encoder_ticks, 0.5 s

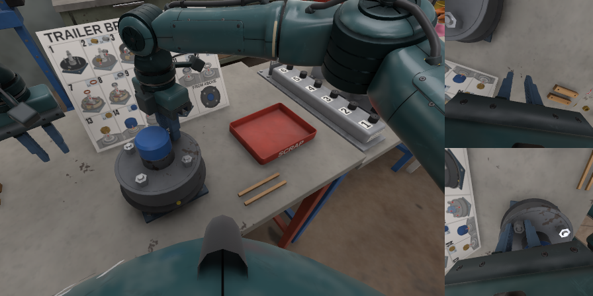R joints 100 -9 -100 64 105 -84 111, 458 118 115, -2 0 -100, -64 -77 1, 25. L joints 108 74 -104 116 -84 91 -100, 390 337 127, 0 -1 -100, -63 78 0, 25. Torso joints 366. Base. Camera 108 0 451, 66 0 -75, 0 -100 0
3187,1944,908,2778,3244,1091,3315,25,3274,2889,867,3364,1093,3080,915,25,366,0,0,2048

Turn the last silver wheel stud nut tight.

3165,1944,941,2775,3205,1062,2603,25,3274,2889,868,3364,1094,3081,915,25,365,0,0,2048
